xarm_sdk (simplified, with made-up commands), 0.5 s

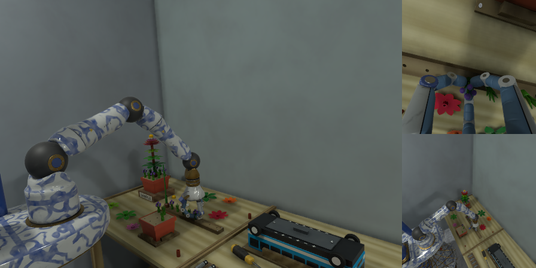R 586 -46 23, 1 -1 -100, 26 96 0, 8, tips 0 -13 133, 10 6 134, -10 5 134. Base. Camera -190 -902 599, 69 70 -18, 70 -71 -6
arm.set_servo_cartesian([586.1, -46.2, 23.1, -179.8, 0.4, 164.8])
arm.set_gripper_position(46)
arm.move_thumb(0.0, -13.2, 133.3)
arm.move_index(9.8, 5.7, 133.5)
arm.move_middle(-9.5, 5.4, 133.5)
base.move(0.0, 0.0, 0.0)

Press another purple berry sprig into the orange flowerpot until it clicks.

arm.set_servo_cartesian([586.7, -46.7, 33.8, -179.8, 0.4, 164.8])
arm.set_gripper_position(0)
arm.move_thumb(0.0, -9.2, 129.3)
arm.move_index(3.8, 1.7, 127.5)
arm.move_middle(-3.0, 2.1, 128.5)
base.move(0.1, 0.1, 0.0)
